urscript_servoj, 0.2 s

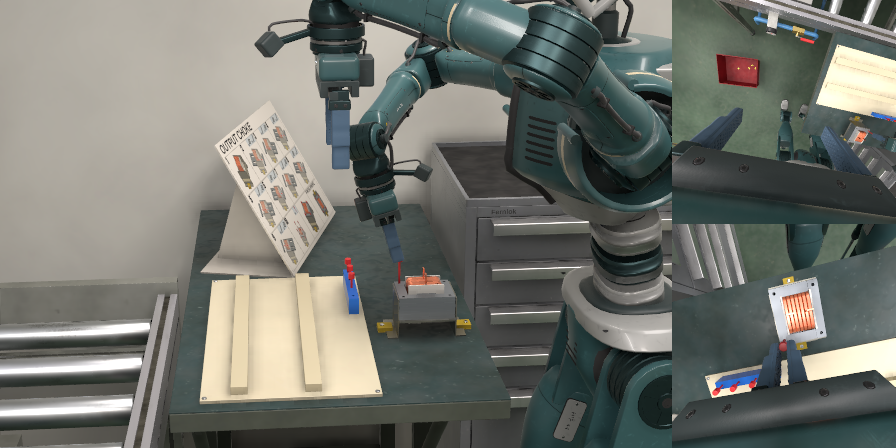R joints 86 63 -107 124 -90 80 59, 299 -246 124, -26 2 -97, -1 100 3, 10. L joints 135 46 -111 96 -59 100 -133, 430 234 442, 0 0 -100, 0 -100 0, 110. Torso joints 482. Base. Camera 515 1585 788, -6 -95 -31, -100 6 -1
servoj([1.4932, 1.1064, -1.8686, 2.1636, -1.5623, 1.3948, 1.0307]) # right
rq_move(232) # right
servoj([2.3554, 0.7983, -1.9332, 1.6712, -1.0224, 1.7432, -2.3188]) # left
rq_move(0) # left
set_torso([0.482])
set_base([0.000, 0.000, 0.0000])

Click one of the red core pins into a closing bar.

servoj([1.4672, 1.0975, -1.8789, 2.1493, -1.5888, 1.3705, 1.0288]) # right
rq_move(254) # right
set_base([0.000, 0.000, -0.0001])
